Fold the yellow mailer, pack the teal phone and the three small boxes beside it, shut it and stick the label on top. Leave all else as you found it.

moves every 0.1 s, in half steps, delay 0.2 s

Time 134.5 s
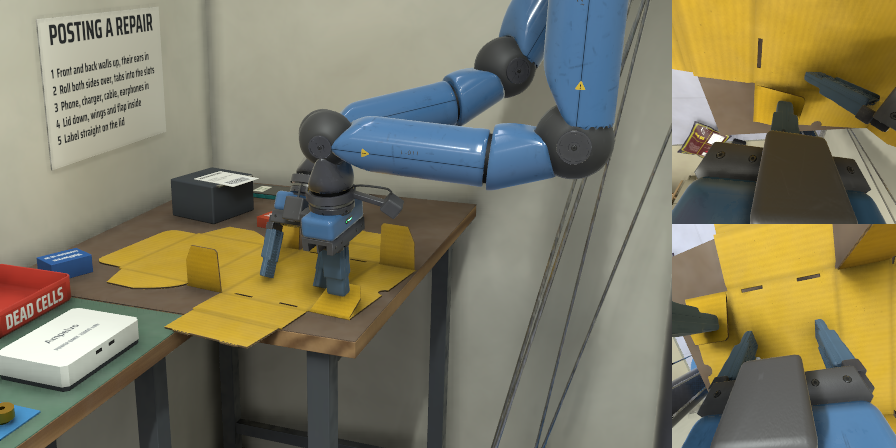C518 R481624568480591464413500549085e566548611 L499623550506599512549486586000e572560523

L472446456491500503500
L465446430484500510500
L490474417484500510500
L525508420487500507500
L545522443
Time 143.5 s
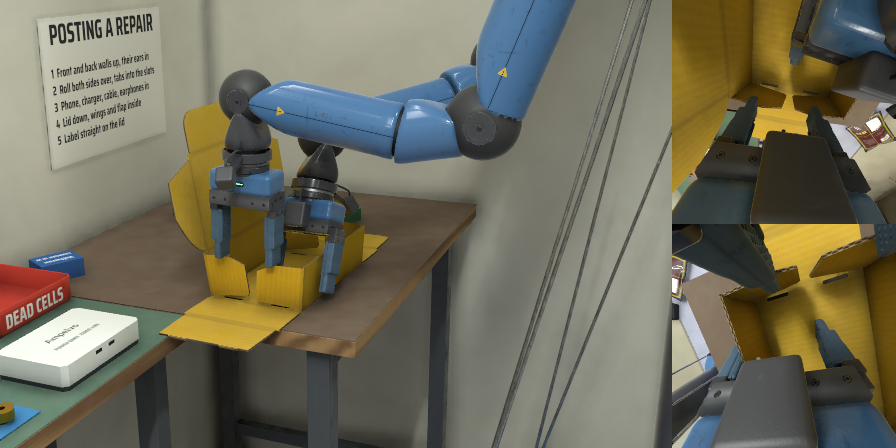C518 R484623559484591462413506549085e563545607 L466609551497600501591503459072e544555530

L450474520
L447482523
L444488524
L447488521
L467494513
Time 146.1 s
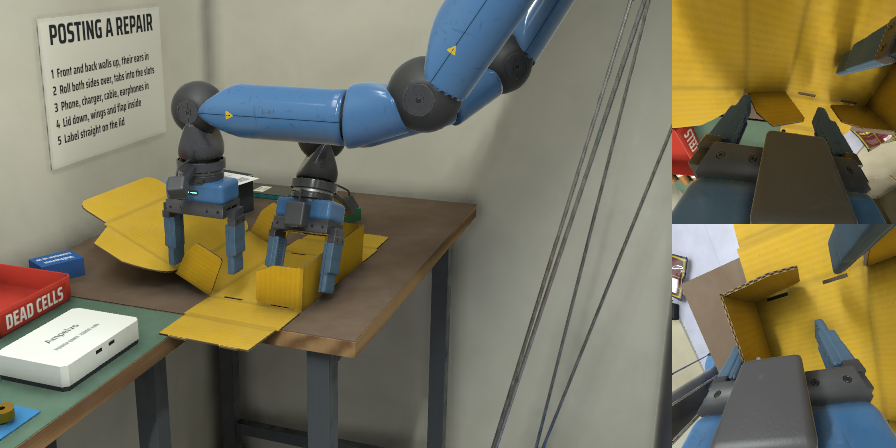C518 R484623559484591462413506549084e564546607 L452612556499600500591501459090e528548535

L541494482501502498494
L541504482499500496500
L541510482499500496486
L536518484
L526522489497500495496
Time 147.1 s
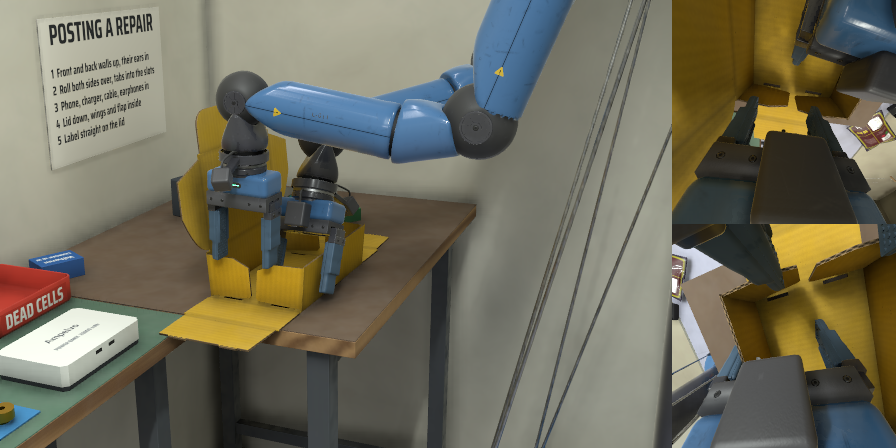C518 R484623559484591462413506549085e564546607 L465609551497600500591503458071e543555530

hold
R502516501
R507490511 L506530495
R514460521 L503532497
R512436523
R513432525497500495494
R512432529499504496500
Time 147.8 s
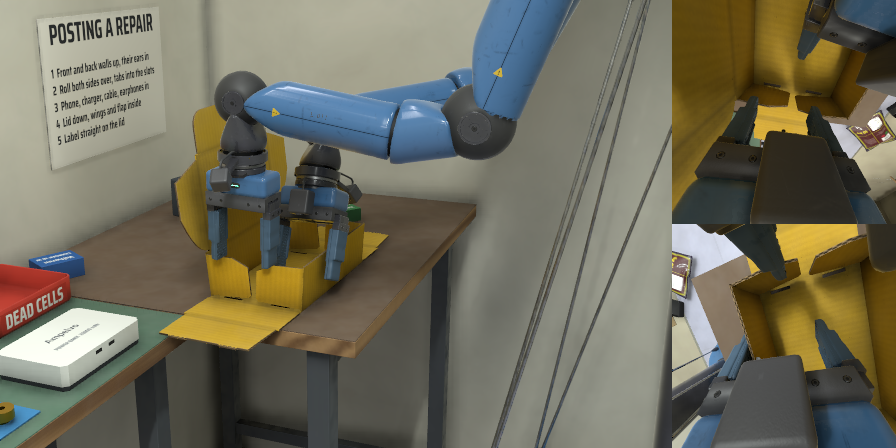C518 R487615562487591461413508549085e568549610 L465609551497600501591503458071e543555530

R513436538502510494466
R518452562506528487500
R523468587510544482460
R525486602512552481467
R525502608512552481461
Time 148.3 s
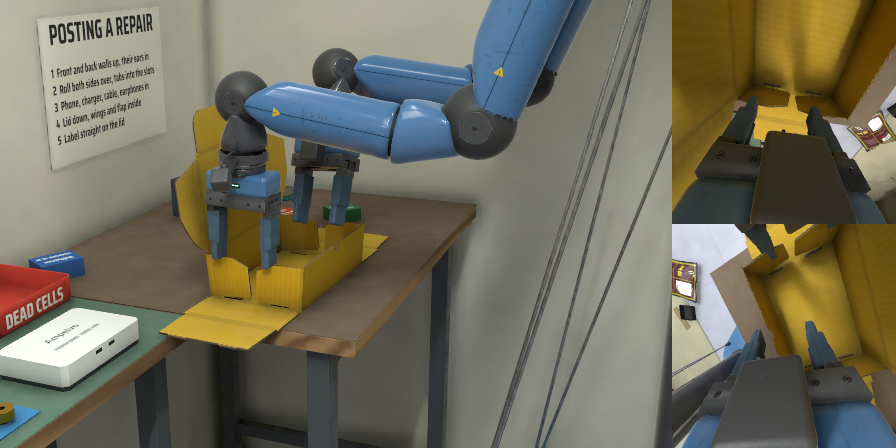C518 R493600577487593467426513566045e577553615 L465609551497600501591503458071e543555530

R524510610512552481500
R524514610512552483484
R524518610511552485500
R522520610511552485500
R523522608511554485500
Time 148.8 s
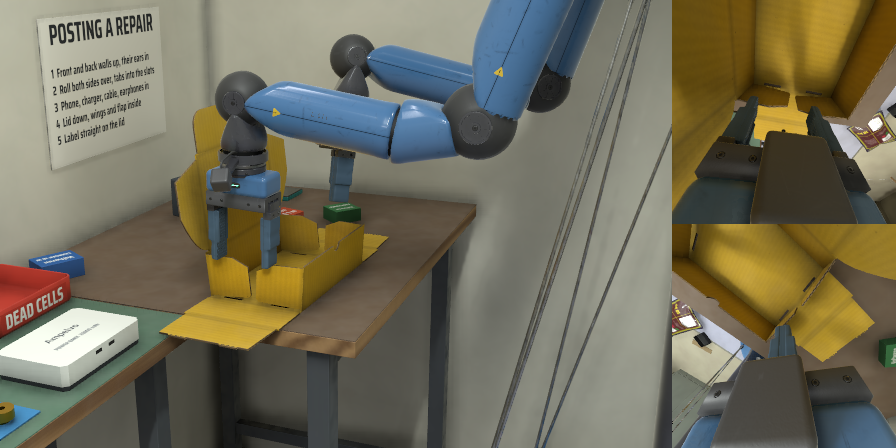C518 R500602607490598482468514594000e585556622 L465609551497600501591503458071e543555530

R522526605513554485500
R521534599512554487500
R519542588512554487500
R512556560512544489500
R504560535508532494500
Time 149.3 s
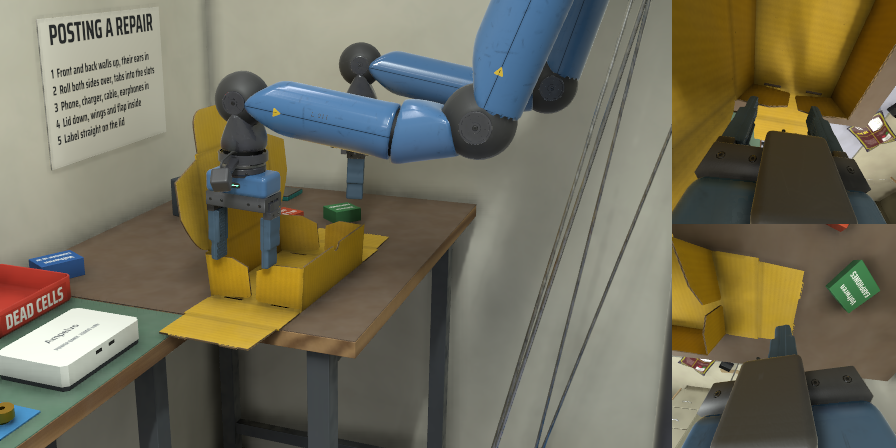C518 R508612636498600497524503597000e588557626 L465609551497600501591503458071e543555530

R500540515505516497500
R497514503503504499500
hold
hold
hold
R494502500
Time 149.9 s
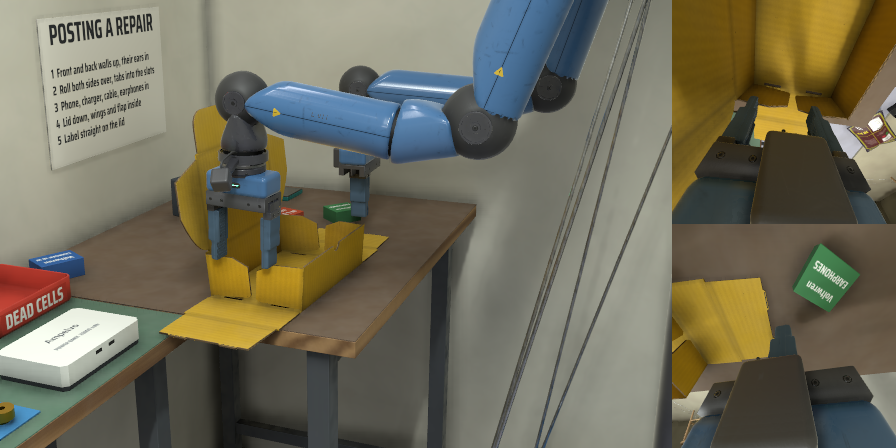C518 R509618639500600500535500594000e587557627 L465609551497600501591503458071e543555530

R492504500
R490504499
hold
hold
R496506499
R493530496
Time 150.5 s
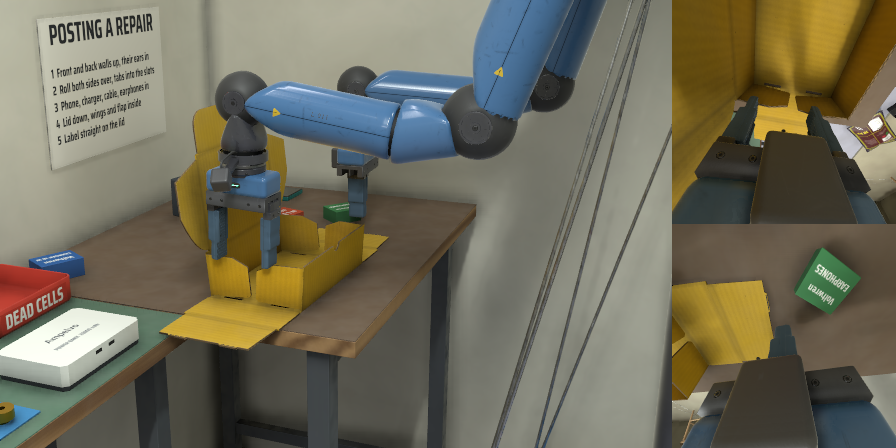C518 R508619639500600500534500594000e586557627 L465609551497600501591503458071e543555530

R490550493
R490538486499500497500
R489516482499500496500
R488504486
R490502491501500504500
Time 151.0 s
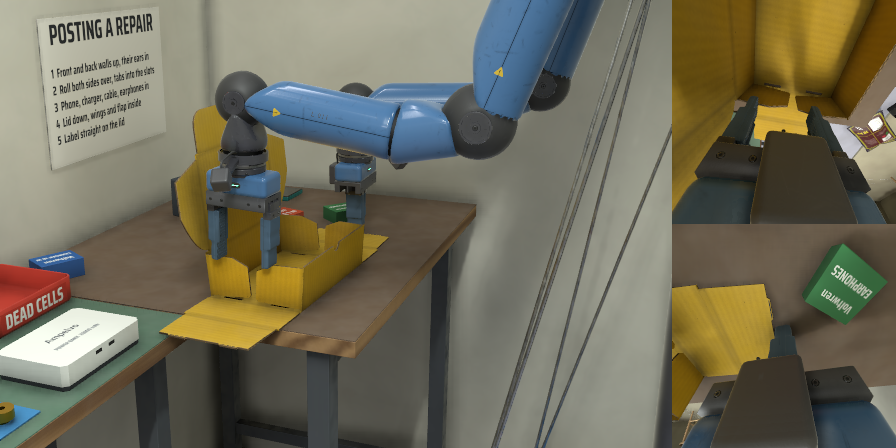C518 R507626637501600500535500594000e584556627 L465609551497600501591503458071e543555530

R492496493509500526500
R490488493519498546500
R491476489523498553500
R488464486520500550500
R482448478513502540500
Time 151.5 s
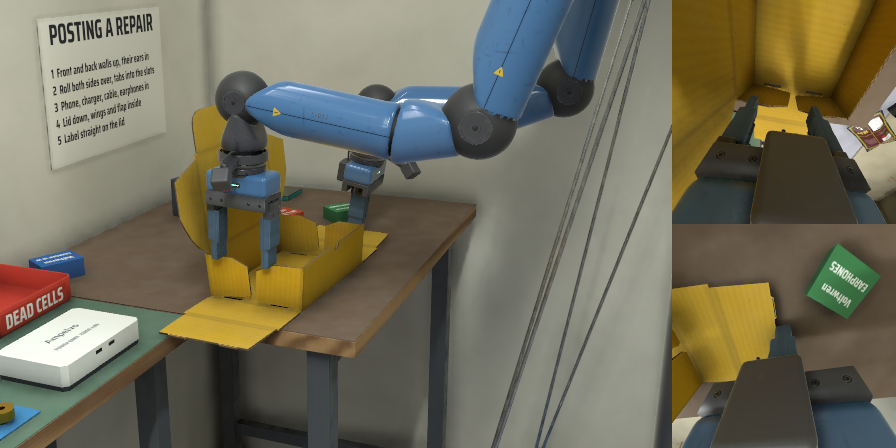C518 R507622636470594515536497593000e600559624 L465609551497600501591503458071e543555530

R479438468506504529500
R475434459491506522500
R472436449478506518512
R471444447470504516500
R471456447467502517533
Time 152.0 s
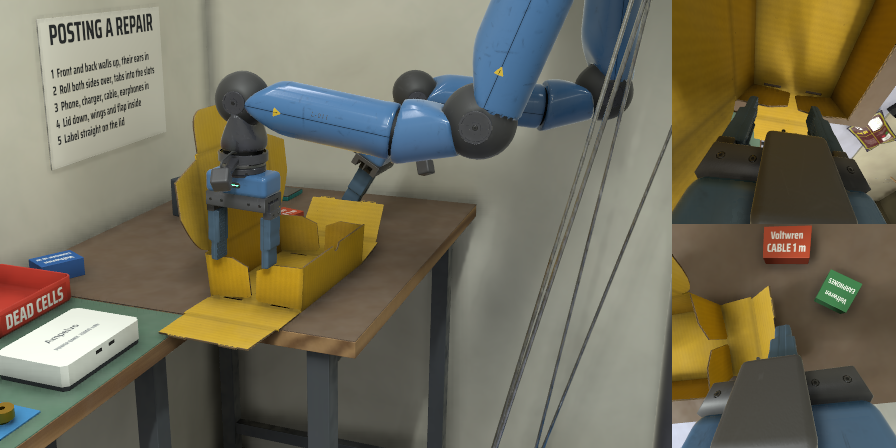C518 R502605626449585512540511591000e611560624 L465609551497600501591503458071e543555530

R471470447469500518500
R470482449472500516534
R472496449473500513500
R472508449474500511529
R474520454478500510500
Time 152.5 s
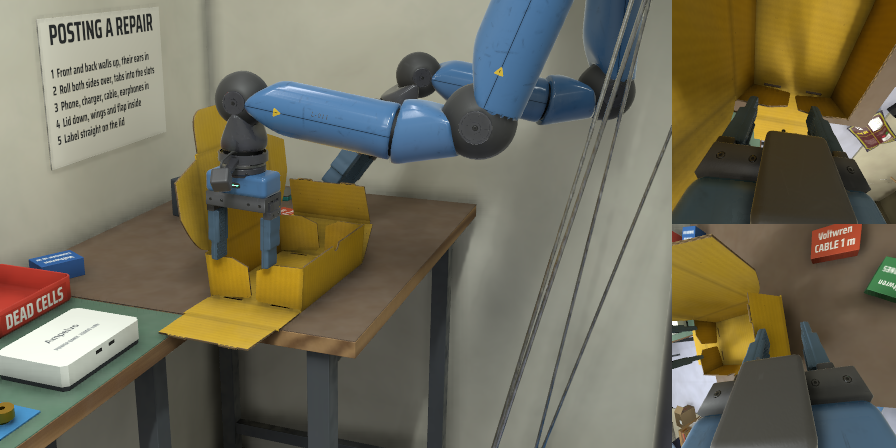C518 R496599614438578492538539584054e611560624 L465609551497600501591503458071e543555530

R478526462483500507517
R482530469481500507500
R485530474481498509485
R486524483486498506500
R485516489491500501468
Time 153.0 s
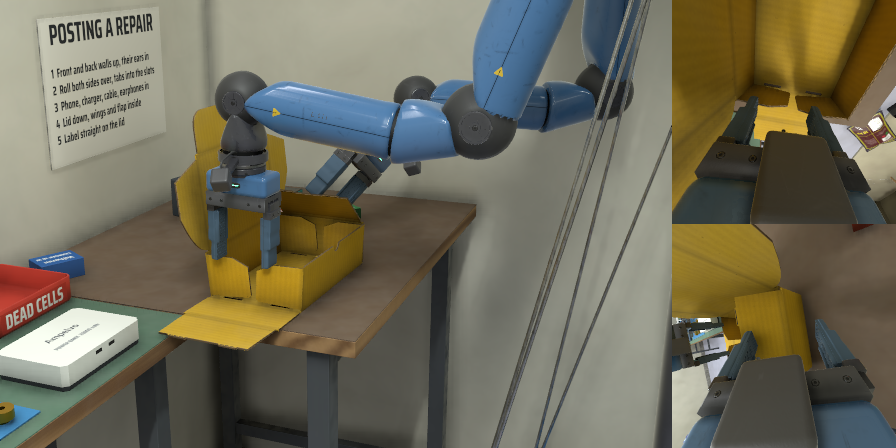C518 R491605603431568476533559573085e611560624 L465609551497600501591503458071e543555530

R483514488498500499500
R483518486505500497480
R482520492515500492500
R482520497523500488500
R484518499527500487500
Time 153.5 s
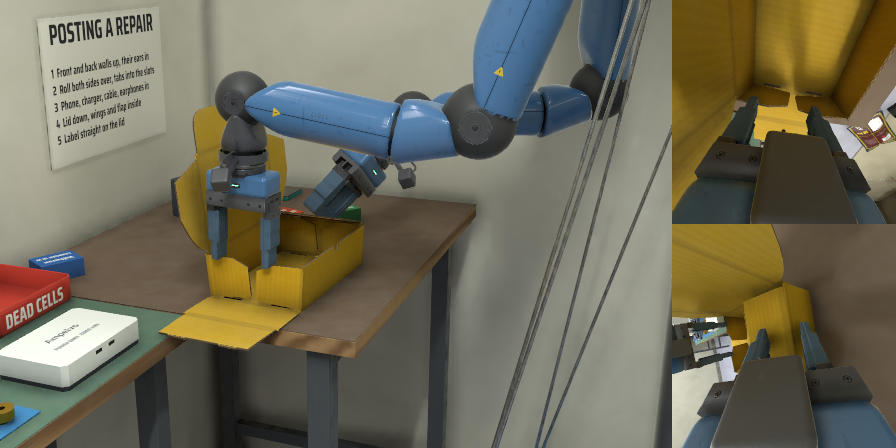C518 R488608601432570478534556576046e607560623 L465609551497600501591503458071e543555530

R485522502531500487497
R482524503532500485500
R484530503533500483500
R485536502534500484500
R487538500534500484500
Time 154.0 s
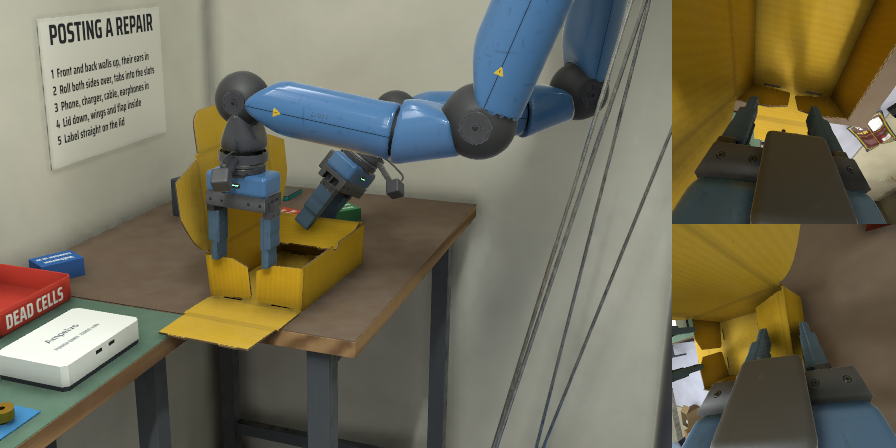C518 R485614601442581500539528588043e597559621 L465609551497600501591503458071e543555530

R492538500534500484500
R496536501532500485485
R498524506520500490500
R501510511508500496460
R504502514503500497460
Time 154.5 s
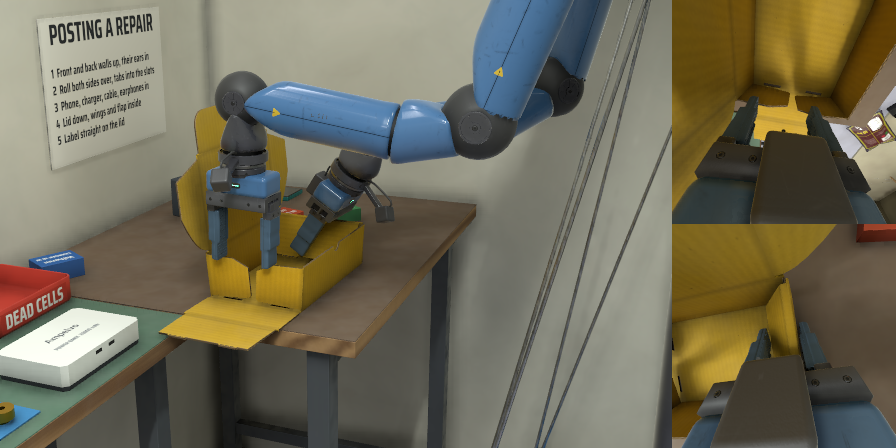C518 R485621601451585521540501591040e587556615 L465609551497600501591503458071e543555530

R502498513505500497500
R501502511513502493500
R499500504515500492500
R497500503510500495500
R497504503508500496500
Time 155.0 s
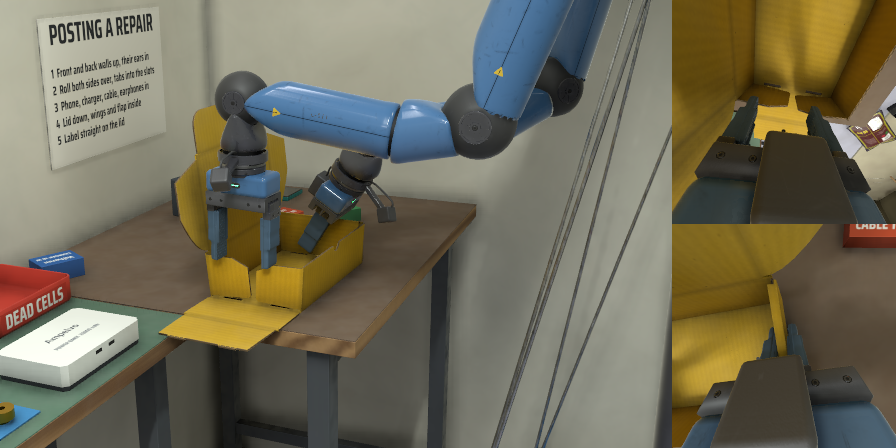C518 R486620604453585525541495591014e587556616 L464609551497600501591503458071e543555530

hold
hold
R494510505512500502506
R492516506518500508500
R490520505522500509506
R490524505521500507510
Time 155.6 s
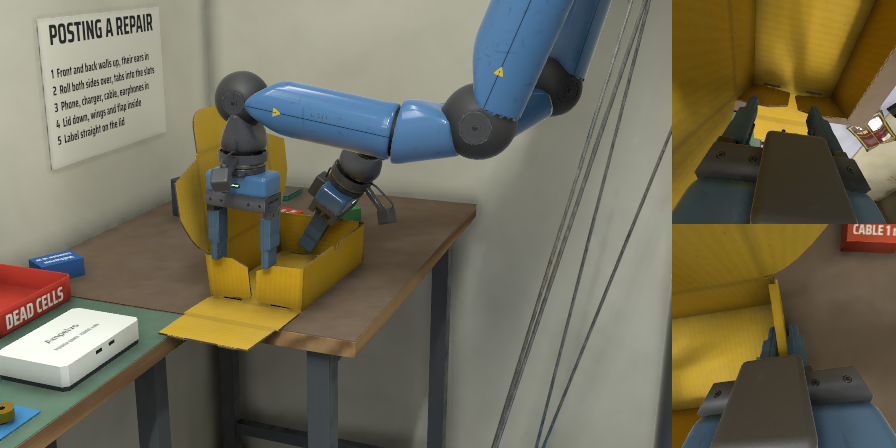C518 R486621605451582529540491591016e587556615 L465609551497600501591503458071e543555530

R491530503518500502508
R491530501514500502500
hold
hold
hold
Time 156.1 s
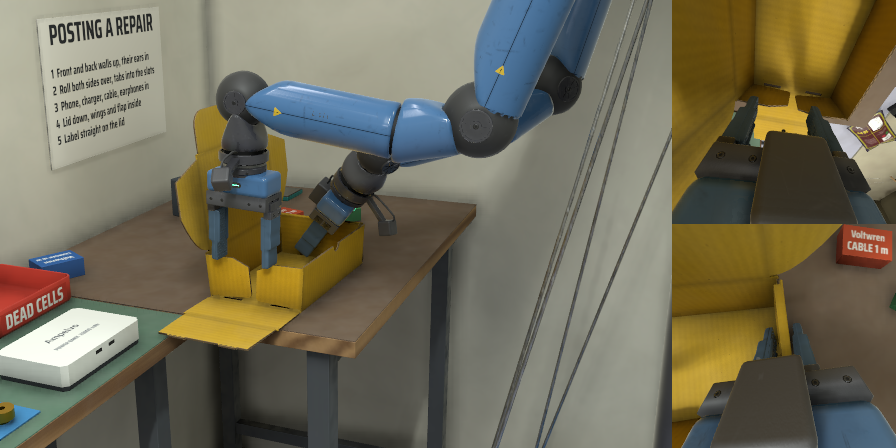C518 R485622605449578536538483591026e585556614 L465609551497600500591503458071e542555530

R492528504
hold
hold
R492522504506506506500 L502506492500492494496
R492516504504506508500 L500482485500484494475
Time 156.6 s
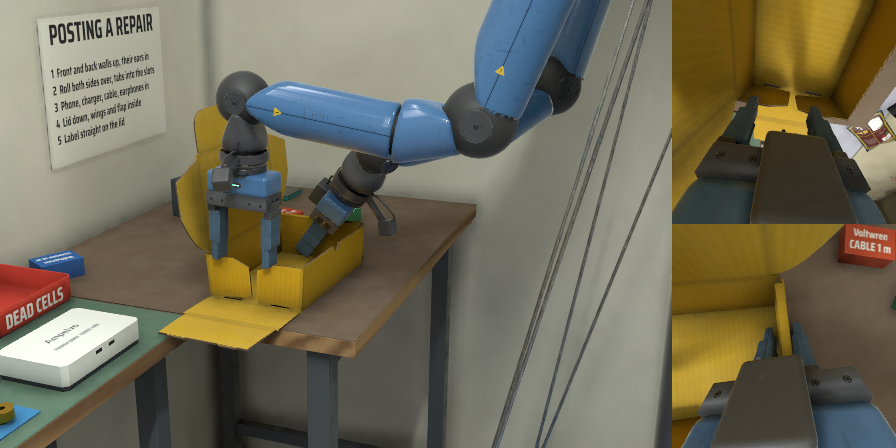C518 R485622605450579535537483591026e585556614 L465609551497600501591503458071e542555530

R494514505 L491472474503466499500
L487476462501450503460
L483488453501444503500
L476498449502442501474
L471506445500442500500
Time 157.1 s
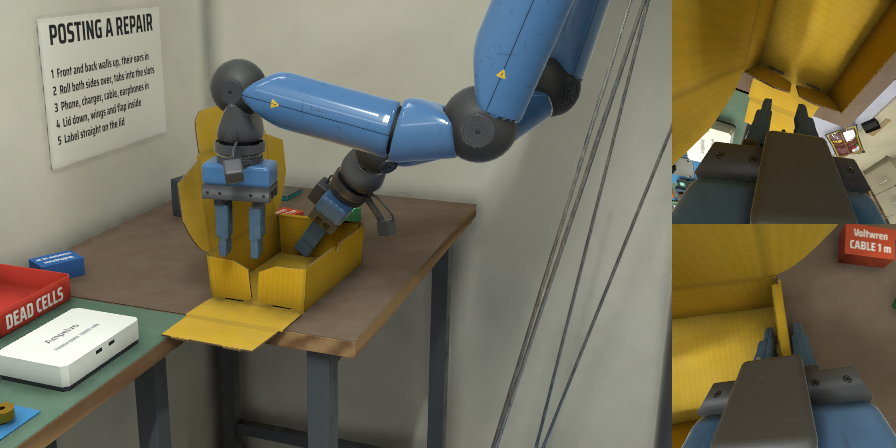C518 R485622605449578536539484591026e586556614 L463604541497600501600503498017e543555528

L470512440501442498491
L471516439501444498500
L470520440501444498500
L472524441501442498500
L474526444501442498500
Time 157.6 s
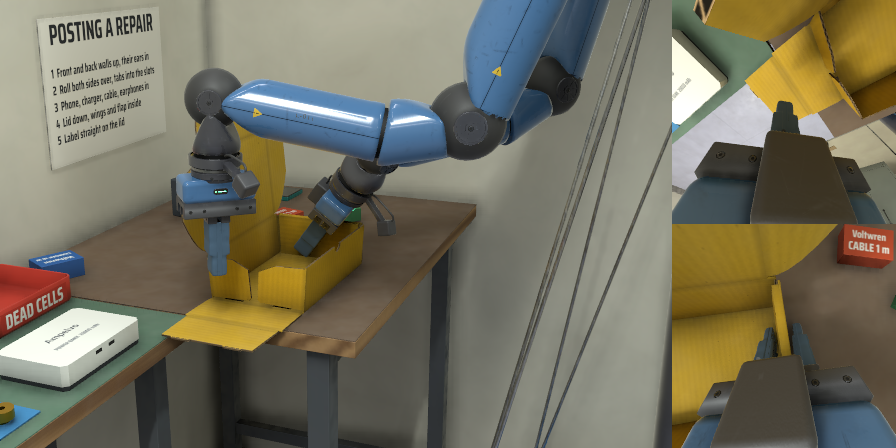C518 R485622605449578536539484591026e586556614 L456607525498600501586502552000e537553524

L476532450499444497500
L478536457499446497500
L484546470501454498500
L489548482501468498500
L494532492501484498500
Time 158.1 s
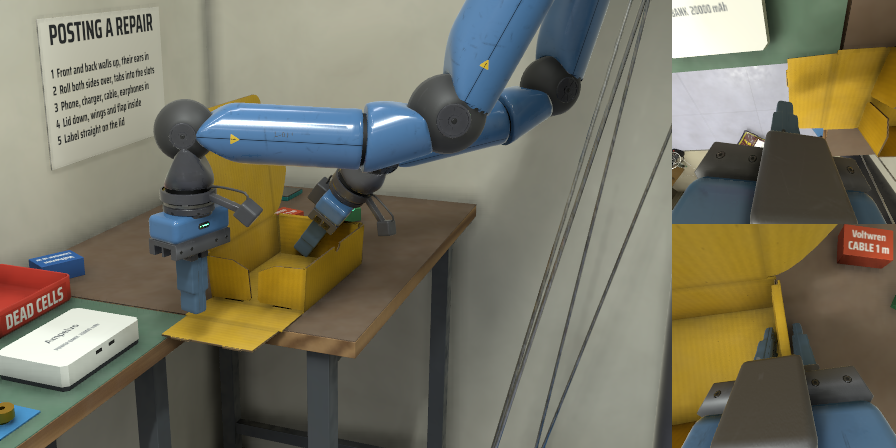C518 R485622605449578536539484591026e586556614 L451616514499600500554500584000e530550520

hold
hold
hold
hold
L496504499
L501518498498498499500
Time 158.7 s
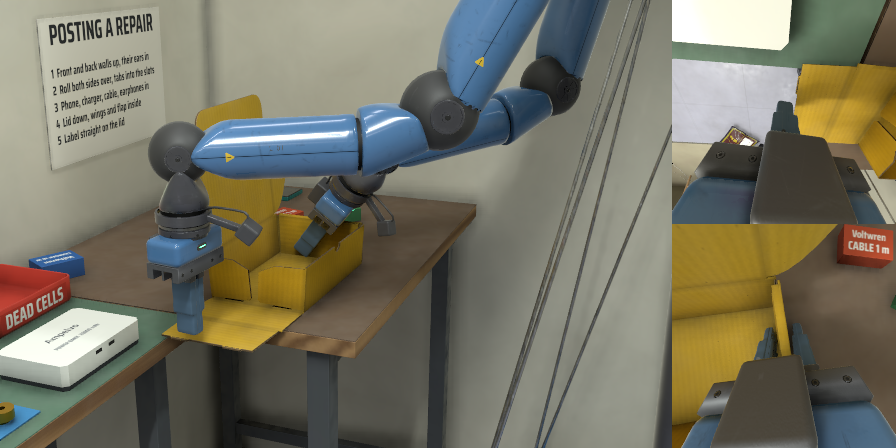C518 R485622605449578536539484591026e586556614 L451619513500600501547499588000e529550519

L509540497498496499500
L514544502
L511526512499498497500
L506508514
L501502509
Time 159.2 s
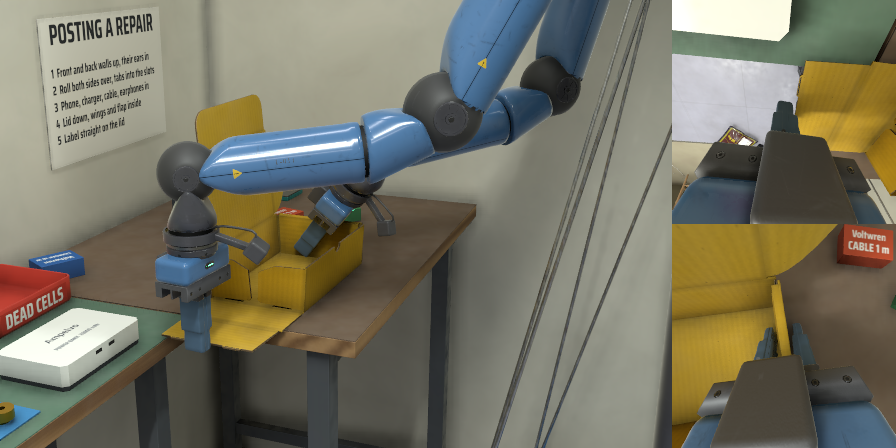C518 R485622605449578536539483591026e586556614 L453626513501600500545500589000e530550520

L500498506506500514500
L500492506516502536500
L501484509522502549500
L503474511524502551500
L505460516520500542500
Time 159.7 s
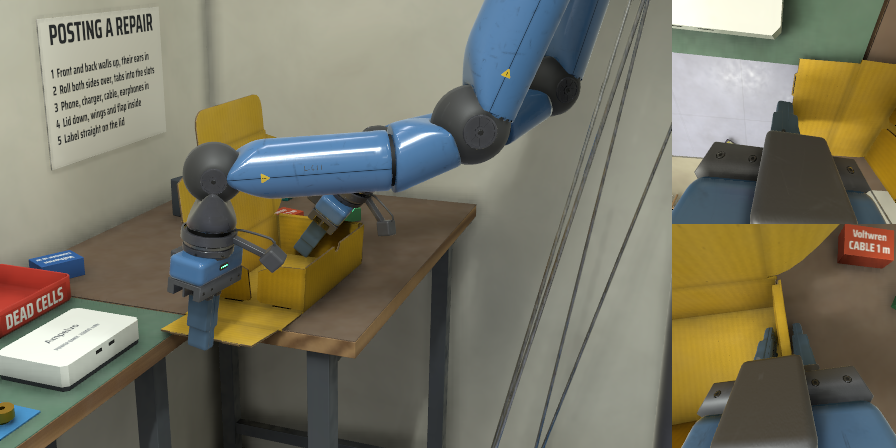C518 R485622605449578536539484591026e586556614 L453624514478597508545503589000e545556520

L509446524516496528500
L514438536519494514500
L519436548525494501500
L521442553532496491512
L521452555535498488500
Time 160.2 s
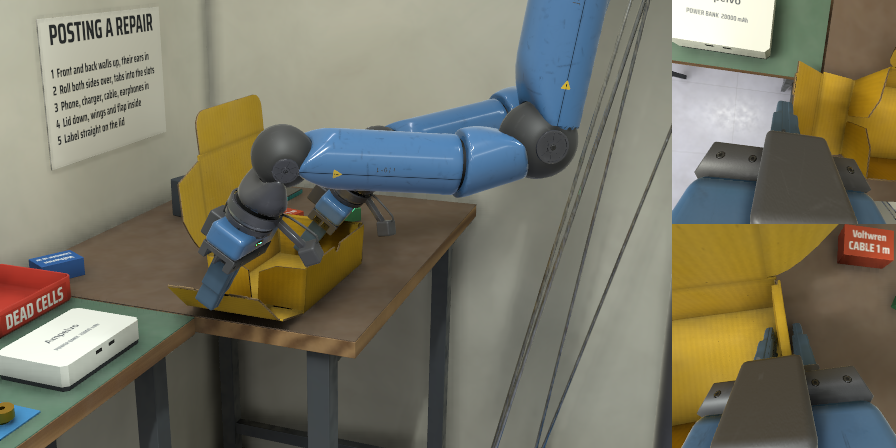C518 R485622605449578536539483591026e585556614 L456608521455586523540496592000e561559521

L521464555535500488533
L521476555533500487500
L519490554531500489540
L519504554529500488531
L518516550524500489538
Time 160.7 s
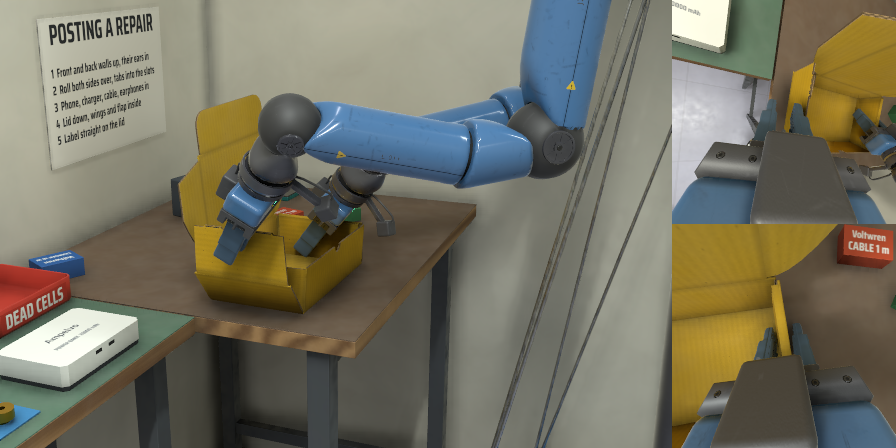C518 R485622605449578536539483591026e585556614 L463599537464578550536462585045e562559522

L514524542519502491500
L512528535519502491518
L510530528519500491500
L507524523517500493486
L502516520513500493500
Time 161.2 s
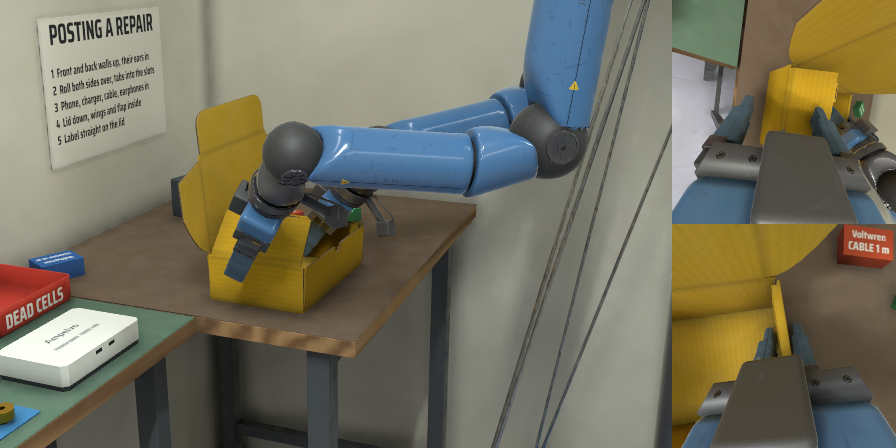C518 R485622605449578536539483591026e585556614 L467605546470571564533445577084e563559522

L498512518508500496469
L496516520500502500500
L495516517491502503461
L492518512481500507500
L489518507474498511483
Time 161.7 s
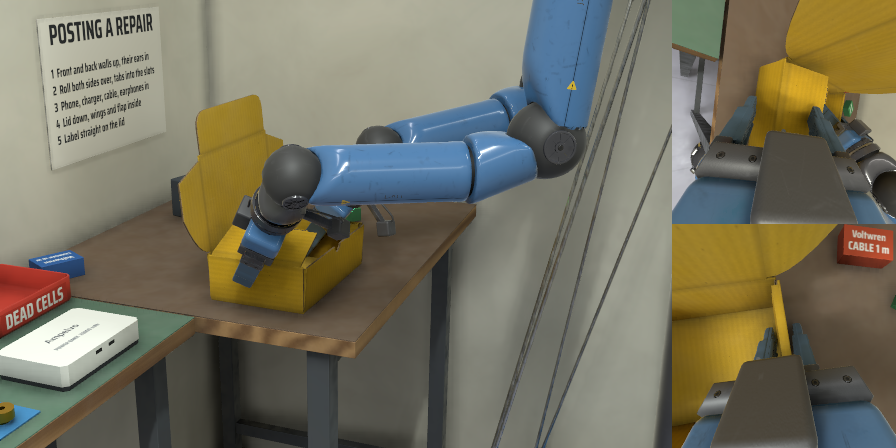C518 R485622605449578536539483591026e585556614 L468608552471570566533443575053e563559522

L489518507471500512500
L487522507469500513500
L486528506466500515500
L487532507466500515500
L490536505466498515500
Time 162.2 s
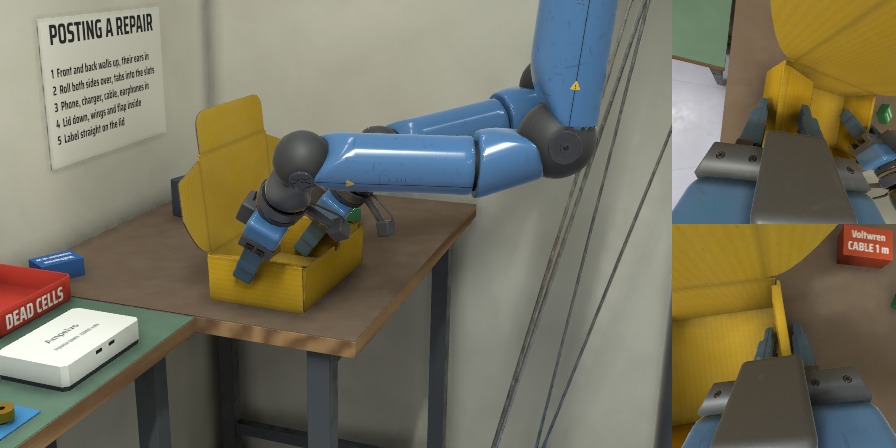C518 R485622605449578536539483591026e585556613 L466613554463580547538467587044e567560523

L492538504466498515497
L495538503466500515500
L495530496474500511484
L495516490486500504500
L494506486496500501460
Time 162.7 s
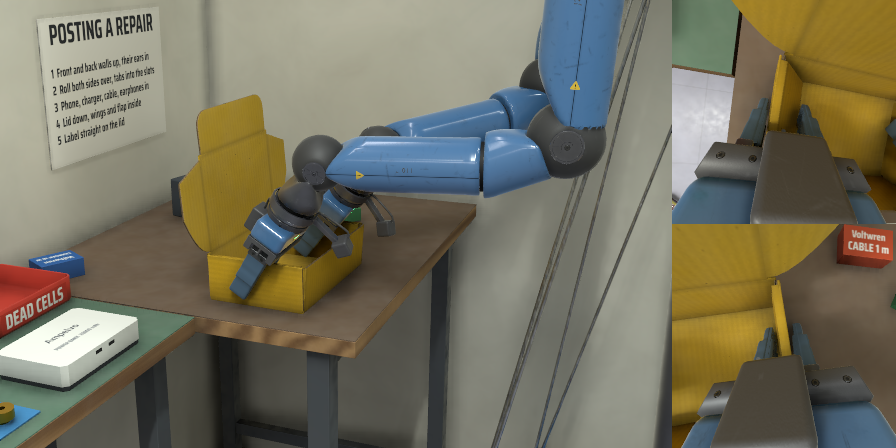C518 R485622605449578536539483591026e585556613 L465621554452585522539499592044e569560523

L492500485497500501490
L492500485491500503490
L494500492484500505491
L495500496484500505493
L497500497491500503492
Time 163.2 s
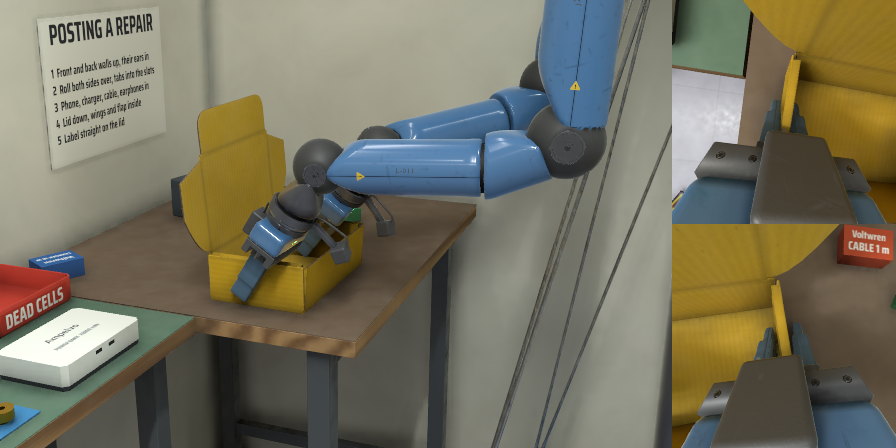C518 R485622605449578536539483591026e585556614 L464621551450585517539505592016e570560523

L496500499497500501492
L496504499497500501493
L496502499495500503493
L496502499495500503493
hold
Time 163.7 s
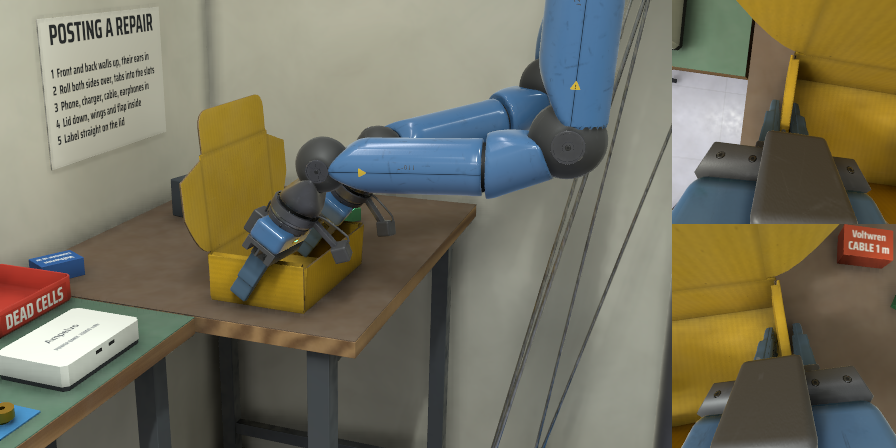C518 R485622605449578536539483591026e585556614 L464621551449585515540507592015e570560523

hold
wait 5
L498500499
hold
hold
hold
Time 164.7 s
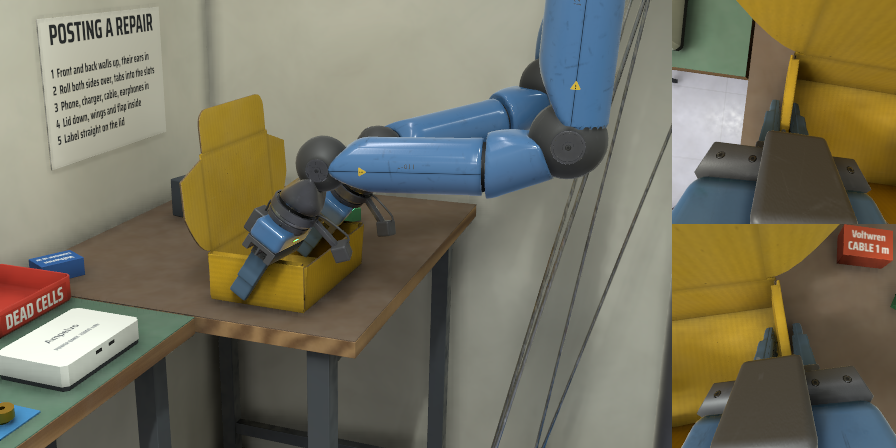C518 R485622605449578536539483591026e585556614 L464621551449585516540507592014e570560523

L494508500495500511506
L491514501494500519500
L491518503493500523506
L491526501490500520510
L493532502491500514507
L495530503493498510500
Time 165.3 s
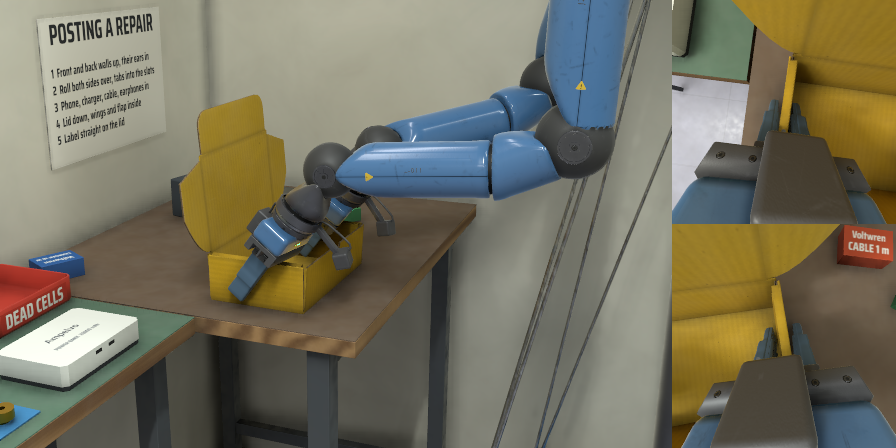C518 R485622605449578536539483591026e585556613 L463622551441579514540513591024e572559522

L497534503496498507500
hold
hold
hold
hold
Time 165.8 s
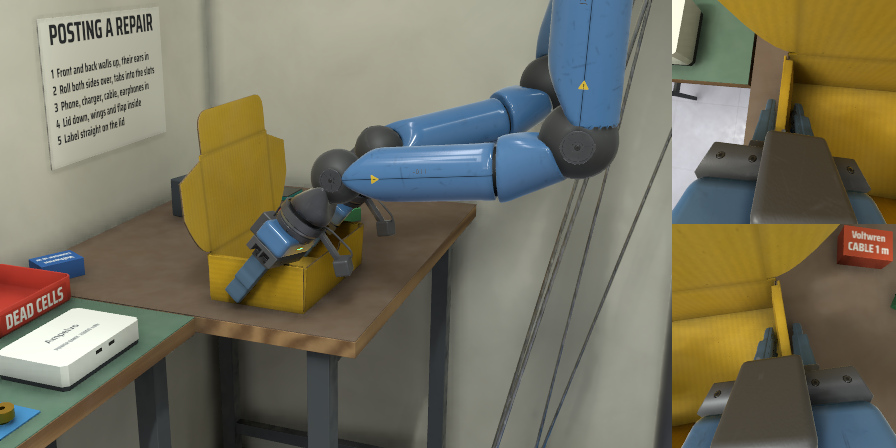C518 R485622605449578536539483591026e585556613 L462622551438578512541519589025e572560522

hold
R498512499490500505500 L499518502514494496500
R497506497479500508487 L503506505524492489487
R498502499485500508500 L499502504518494495500
L497502501
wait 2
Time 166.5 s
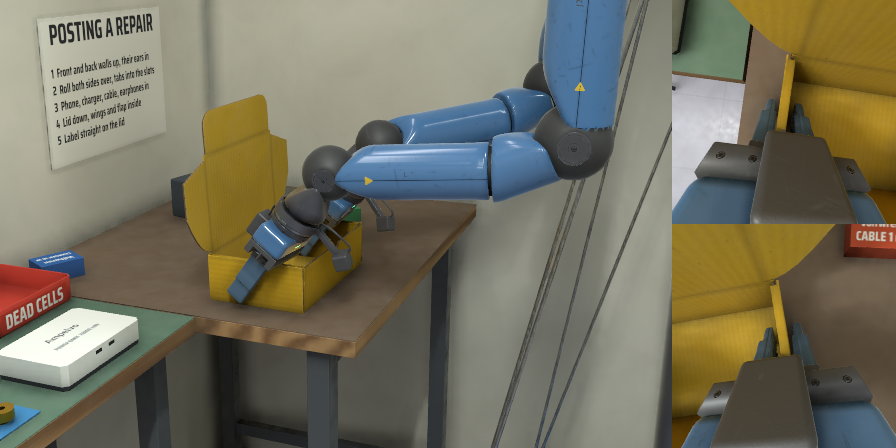C518 R485621604448581528540494592016e588557616 L463621552443580519539506592025e572560523

hold
R494504500499498502497 L499506502
R485504508499498502497 L491506510500498500500
R471504518502498501500 L478506518
R458504527502498501500 L465506525497496501500
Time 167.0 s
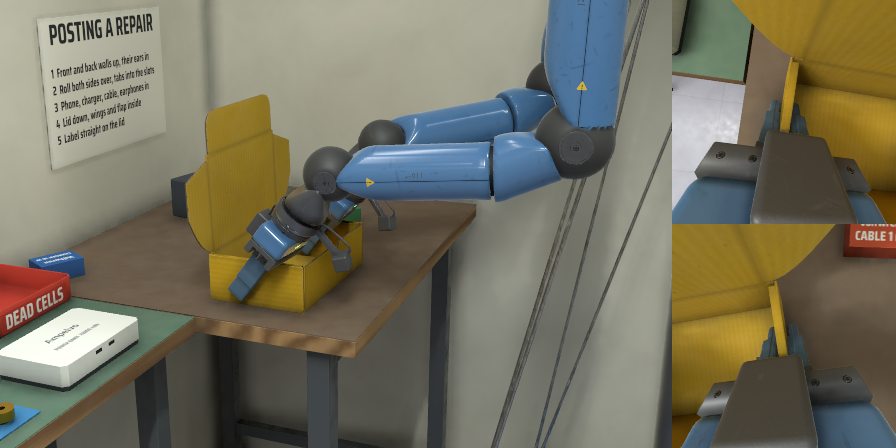C518 R484621605446580526538496592015e588557616 L462621552443580520539505592015e571560523

R447504534502496501500 L459506531497496501500
R447504536502496501500 L458506535500496500500
R447504536502496501500 L458506535500496500500
R447504536 L458506535497496501500
R449504536502498501500 L458506535497496501500
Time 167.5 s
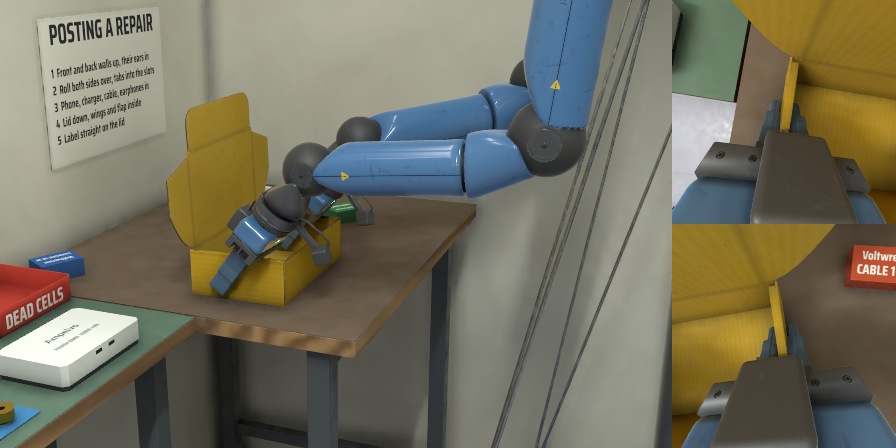C518 R472621613446580524535495594015e579554616 L452621560443580518536505593015e560559526

R455504530502496501500 L463506530500496500500
R464504522502498501517 L472506523500496500517
R479504512 L485506514
hold
hold
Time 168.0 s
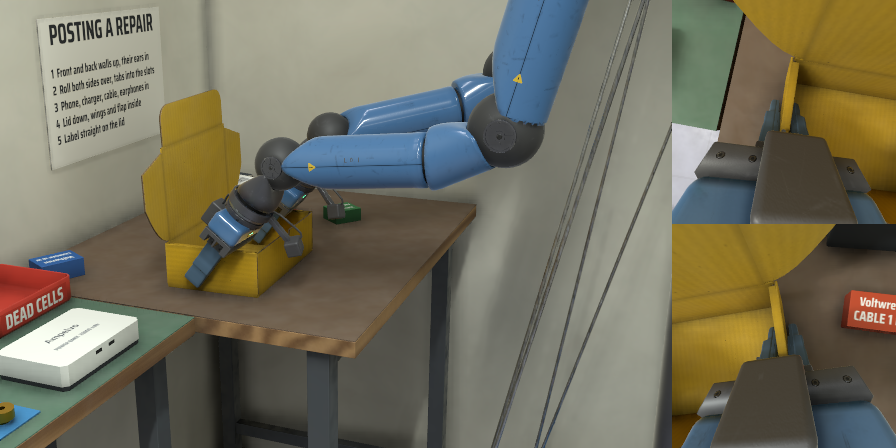C518 R462621620445580523533495594015e570550618 L443621566442580516533505594015e550557530

L500506500497500501500
hold
hold
R497504501499500502500
hold
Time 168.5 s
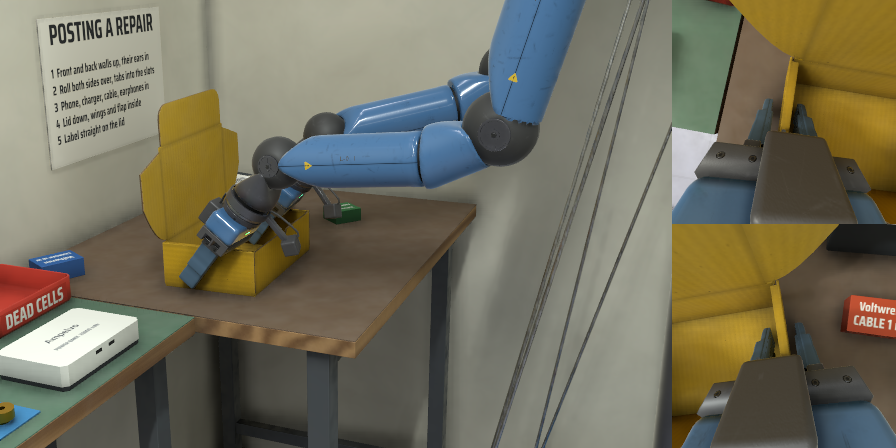C518 R462622620445580524533494594032e569550618 L443621567442580516533506594032e550557530

hold
R497472501 L499472502
R496442501 L499440502
R496428501 L500424500
R503428505500500500536 L506424495501500498500
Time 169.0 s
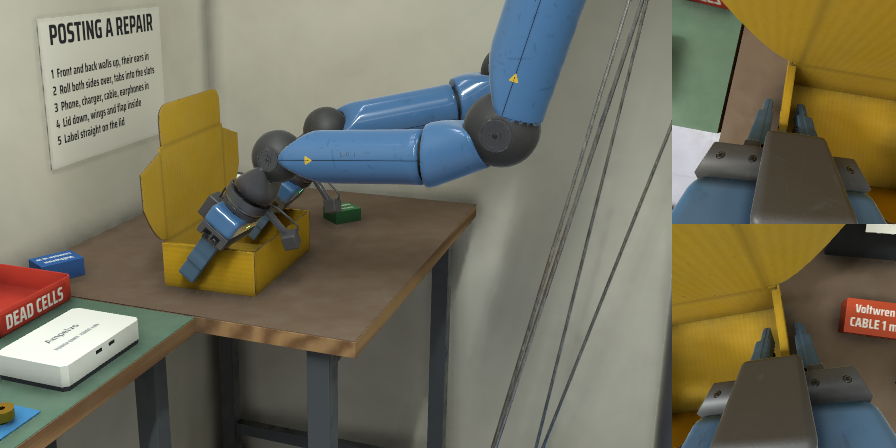C518 R461614620445580523533495594032e571551618 L443613567442580516533506594032e552558530

R509432524 L519428474497498489500
R517442547501498503540 L537440449494496479503
R523464572501498503540 L554462427494496473500
R530486593500500500535 L565484413493496470500
R533500601 L569498408493496470500
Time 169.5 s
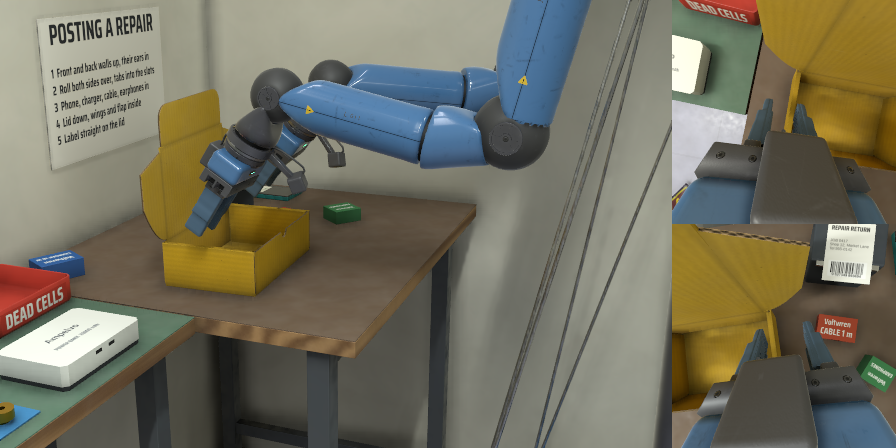C518 R465599630444580523532495595067e578554622 L451598557453587512532504595033e555558528

R533506594500502500500 L571504407494494471500
R522506557 L569506406494494473500
L569508406492494472500
R500500500 L570508404493494470500
L570510404494494471500
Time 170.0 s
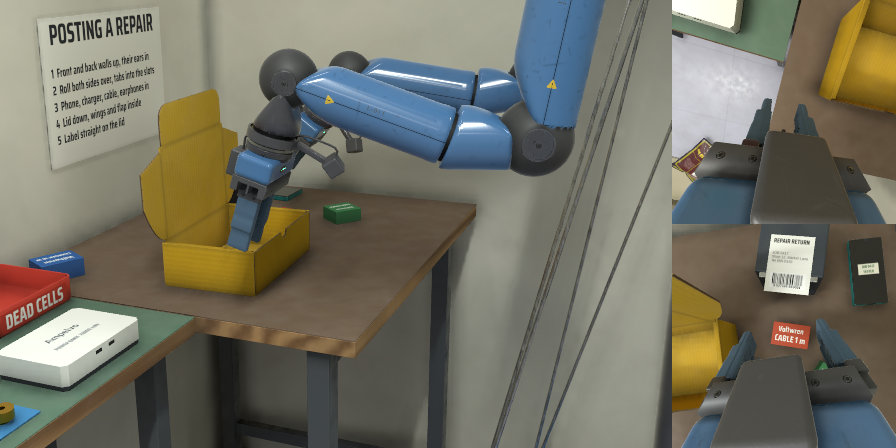C518 R472600649444580523532495595088e584556626 L470598532477597505528502596035e561559524

L569510406494492471500
L567508414494492473500
L542504446497496482500
L514502481
hold
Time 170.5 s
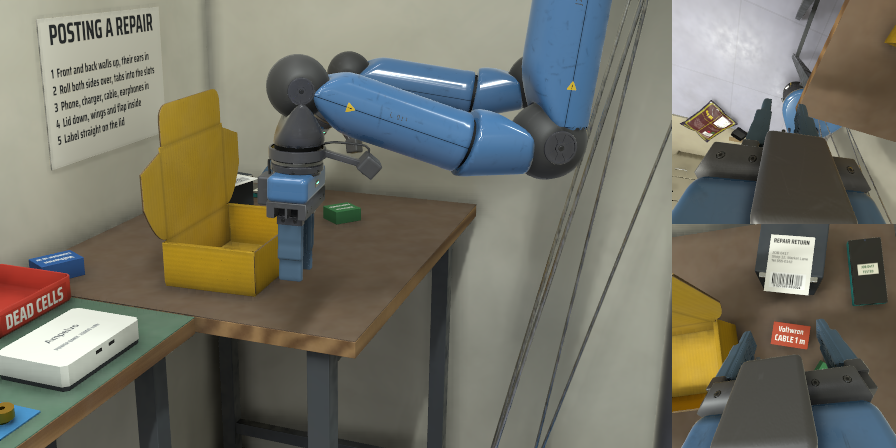C518 R471600649444580523532495594088e584556626 L486600510499600501523500597035e564559522

L500502500498500499500
hold
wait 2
R502498501
R504498501 L503498499
R504498501 L504498499
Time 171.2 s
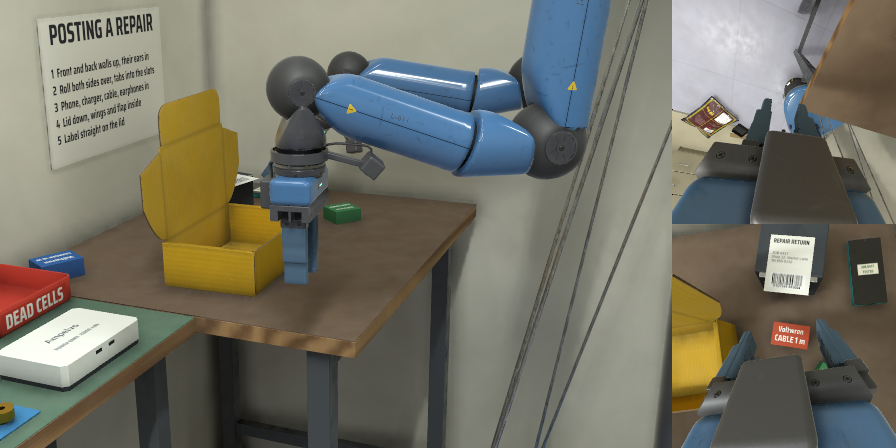C518 R471600649444580523532495594088e584556626 L487600509500600500523500597035e564559522

hold
hold
hold
B501500499
B506501497
R500500500 B514501494
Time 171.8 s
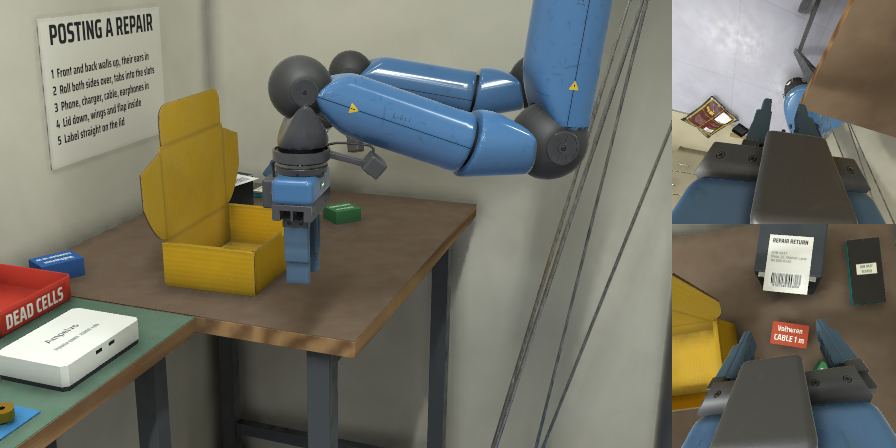C518 R472600649444580523532495594088e584556626 L487600509500600500523500597035e564559522

B521501490
B527502487
B531503486
B533502485
B533502484
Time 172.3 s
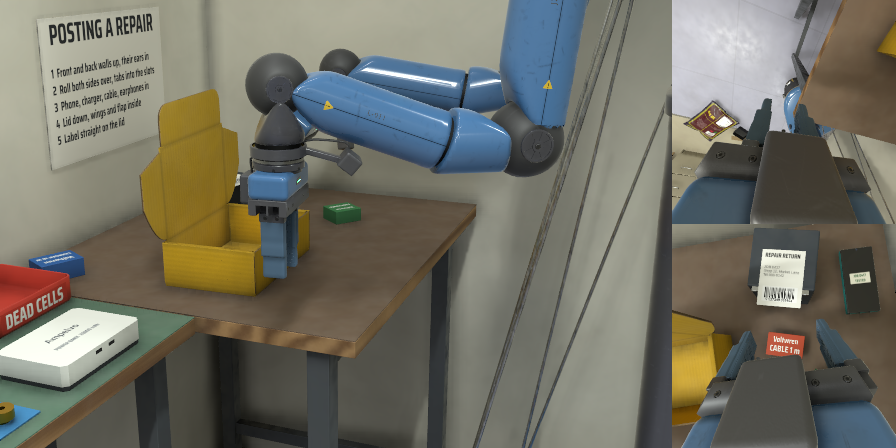C518 R464600658445580526536495593088e575556631 L473600518500600500527500596035e551559527

B531502485
B528502487
B523502489
R503498499 B518501491
B510501495
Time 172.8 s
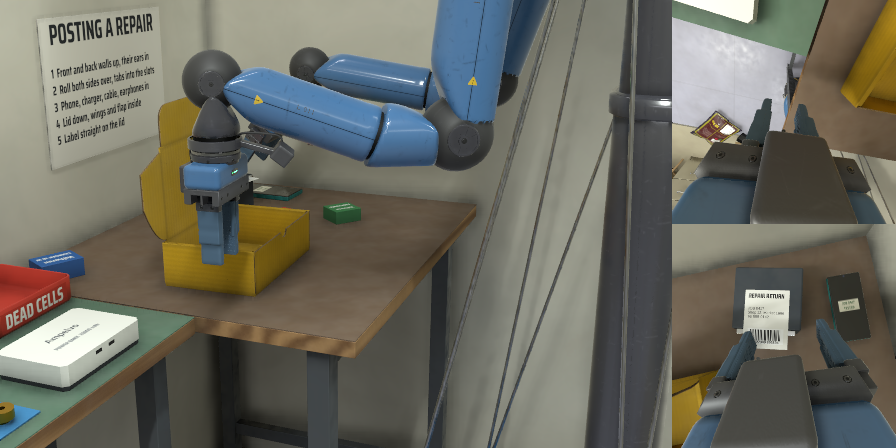C518 R454600670447580528541495591088e563556638 L456600530500600500532500595035e533559536

hold
hold
hold
hold
hold
